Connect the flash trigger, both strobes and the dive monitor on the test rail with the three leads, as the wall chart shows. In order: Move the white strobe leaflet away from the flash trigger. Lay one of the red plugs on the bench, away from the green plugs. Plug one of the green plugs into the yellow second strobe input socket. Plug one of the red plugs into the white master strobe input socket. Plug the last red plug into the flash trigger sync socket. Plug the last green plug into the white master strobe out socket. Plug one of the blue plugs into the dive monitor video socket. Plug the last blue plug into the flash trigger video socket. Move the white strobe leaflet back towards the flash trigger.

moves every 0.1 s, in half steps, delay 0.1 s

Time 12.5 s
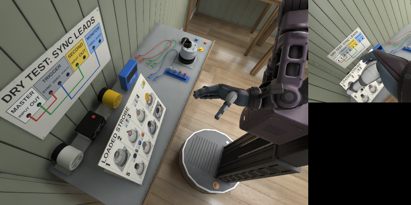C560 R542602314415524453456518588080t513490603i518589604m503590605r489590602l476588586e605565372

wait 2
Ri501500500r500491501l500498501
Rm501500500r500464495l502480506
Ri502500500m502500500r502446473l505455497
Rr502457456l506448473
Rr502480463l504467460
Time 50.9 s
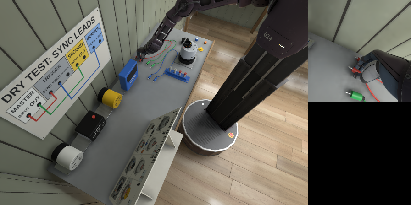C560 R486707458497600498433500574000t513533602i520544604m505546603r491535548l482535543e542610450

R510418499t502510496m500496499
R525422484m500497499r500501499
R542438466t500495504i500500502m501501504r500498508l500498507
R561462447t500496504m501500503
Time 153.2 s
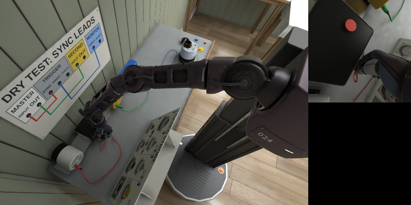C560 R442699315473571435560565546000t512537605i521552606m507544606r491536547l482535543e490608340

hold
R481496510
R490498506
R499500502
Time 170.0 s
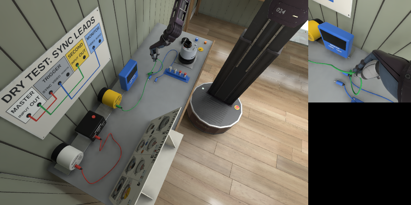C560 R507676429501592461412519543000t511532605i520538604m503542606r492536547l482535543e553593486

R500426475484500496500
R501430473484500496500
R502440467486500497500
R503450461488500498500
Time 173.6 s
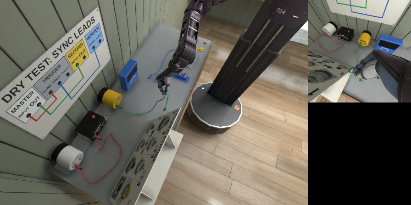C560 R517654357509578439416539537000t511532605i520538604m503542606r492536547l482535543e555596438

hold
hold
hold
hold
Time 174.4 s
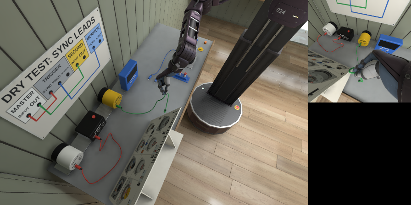C560 R517654357509578439416539537000t511532605i520538604m503542606r492536547l482535543e555596438

hold
R505514507
R506528515
R508534518
R510532524
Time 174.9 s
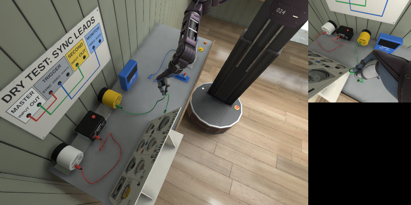C560 R517657358509578439416539537000t511532605i520538604m503542606r492536547l482535543e555598439

R511526529503500499500
R511524534506500501500
R513520539508500502500
R514518544508500502500
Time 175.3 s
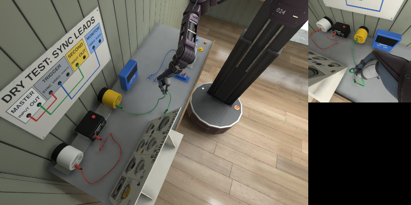C560 R519664365509580440416538538000t511532605i520538604m503542606r492536547l482535543e554600444

R517518548509500500500
R517520548511500501500
R515522547510500503500
R513526546511500501500
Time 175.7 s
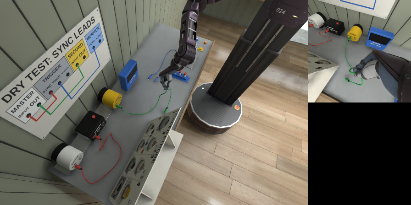C560 R522669376508584447416534541000t511532605i520538604m503542606r492536547l482535543e552601452

R513530546511500501500
R513534546512498502500
R513538546512500502500
R513540546512500502500
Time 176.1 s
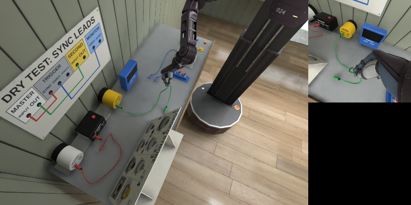C560 R524675385507588453415530543000t511532605i520538604m503542606r492536547l482535543e552602456

R513544546512500502500
R513542543512500502500
R511544543514500503500
R510544540514500503500
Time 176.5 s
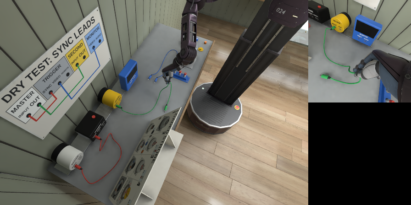C560 R526685395505592461414525546000t511532605i520538604m503542606r492536547l482535543e553605459

R510546535514500503500
R509548533514500503500
R508548527516500504500
R506546526517500502500
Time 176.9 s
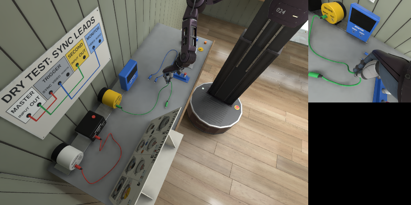C560 R527695403503596471414518548000t511532605i520538604m503542606r492536547l482535543e555610459

R507542520515500502500
R506538517512500502500
R505532512510500503500
R503524506
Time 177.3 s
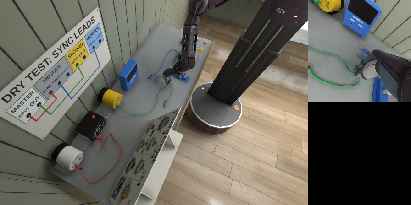C560 R528705408502598481414511549000t511532605i520537604m503542606r492536547l482535543e559615455

R503514504504500502500
hold
hold
R503498499
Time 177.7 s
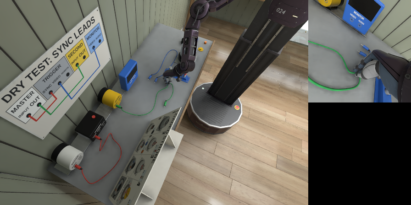C560 R528708409501599484414508550000t511532605i520537604m503542606r492536547l482535543e560617453

Ri497495498
Rt503511496i499500500m502496497r500499501l500500501
Rt502499498i501511502m502506498r500499505l500499503
Rt502490499i500518501m502514499r500497506l501498506
Rt502488500i501519502m501515500r500499506
Rt501488500i499517498m501513499
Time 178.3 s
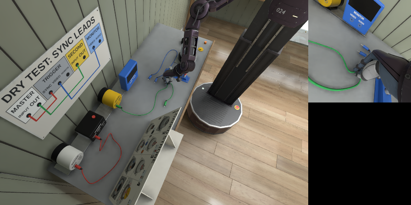C560 R528708409501599484414508550002t511531604i520544606m505548605r492534551l482534546e560617453

Rt500495500i499513497m501507499r500501503
Ri498509497r500500502l500500501
R502496501l500500501
R501476503i499503500m501498500
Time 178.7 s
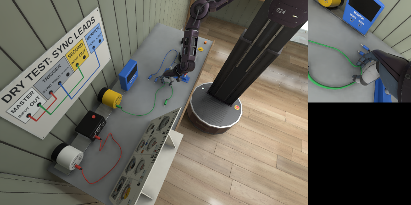C560 R528708409501599484414508550029t512520604i520562603m505562605r492534555l482533549e560617453

R501454503i500500501
R499438497t500501500i500499502m500497500
R496434491i500497502m500497500
R495440488i500496501m500497500
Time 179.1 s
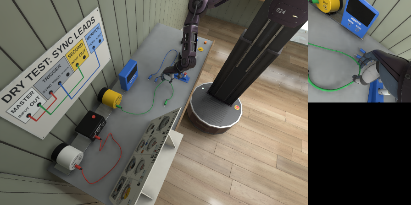C560 R528700409500599484413508550029t512521604i519564604m506560605r492534556l482533550e557612456

R497452489i500495501e483464502
R498466492m500498500e487468495
R498478495i500496500e492478498
R501490498i500498500m500500501
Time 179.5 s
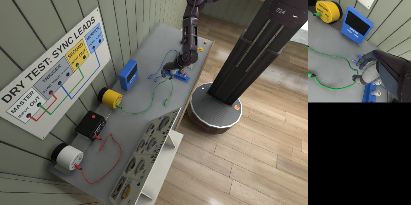C560 R527690407500599484413508549024t512521604i519559605m506557605r492534556l482533550e553605457

hold
Rm500501500
R503498499
B501501500
B507506500
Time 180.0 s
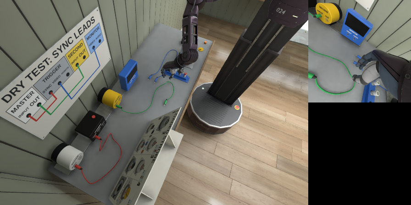C560 R527688407501599484414508550023t512521604i520557605m506558605r492534556l482533550e553604457

B518516500
B529526500
B536533500
B538535500
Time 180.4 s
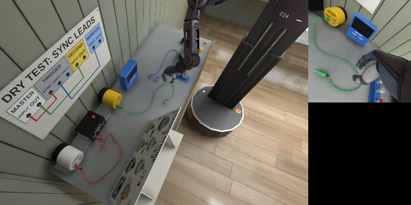C560 R528688396500599484414508549023t512521604i520557605m506558605r492534556l482533550e554604447

B536532500
B527524500
B516515500
R501498510498500499500
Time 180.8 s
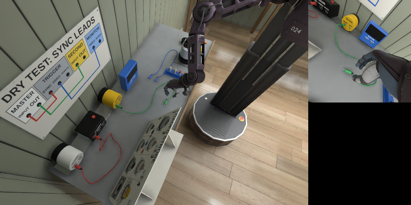C560 R530689375500599485414508550023t512521604i520557605m506558605r492534556l482533550e557604427

hold
hold
hold
hold
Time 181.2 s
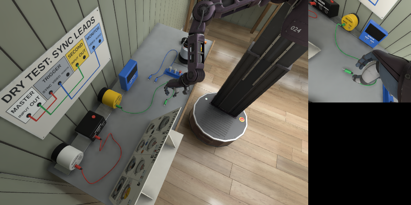C560 R530688377501599484414509550023t512521604i520557605m506558605r492534556l482533550e557604426

hold
hold
hold
R504490509504494502500e495488502
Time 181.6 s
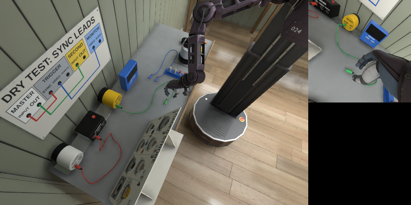C560 R531688375501599484414509550023t512521604i520557605m506558605r492534556l482533550e557604426

R506482515510486503500e491476504
R505478521514482503500e489470508
R503482527516480504500e490472510
R497502526511484504500e494486506
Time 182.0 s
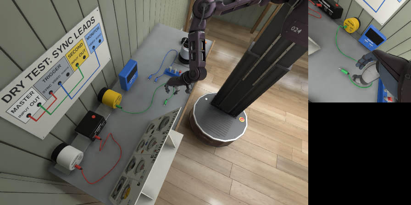C560 R531685379500600492409504541023t512521604i520557605m506558605r492534556l482533550e555600426

R493522521508490502500
R490530515
R490530510502498501500
R494524506
